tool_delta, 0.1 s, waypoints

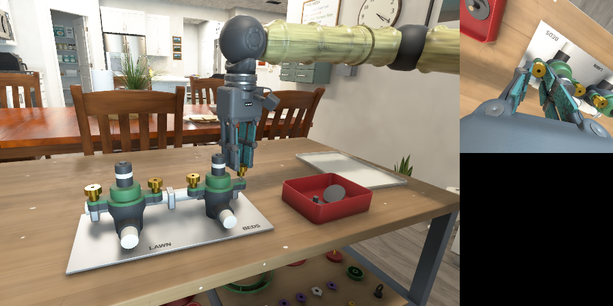R 22 180 519, 0 100 0, -82 0 -58, 23. Camera 1105, 1 31 95, 100 -4 0

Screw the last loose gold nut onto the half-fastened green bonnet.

R500500508500500501496
